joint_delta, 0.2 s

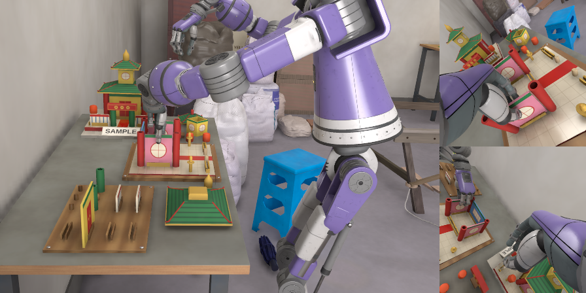R joints 51 58 -13 99 80 -85 -19, 476 -324 1109, 1 0 -100, 77 64 1, 20, tips 15 30 125, 24 65 125, 6 64 125, -10 40 66. L joints 74 27 -81 75 93 -47 -46, 494 9 890, 2 -3 -100, -16 99 -4, 16, tips 15 -31 125, 24 -62 125, 6 -62 126, -10 -42 59. Torso joints 515. Base. Camera 205 1343 1346, 7 -94 -33, -99 -9 5

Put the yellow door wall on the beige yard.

R500500500500500500500501t500500500r500500500 L500500500500500500500504t500503500i500498500m500499500r500502506
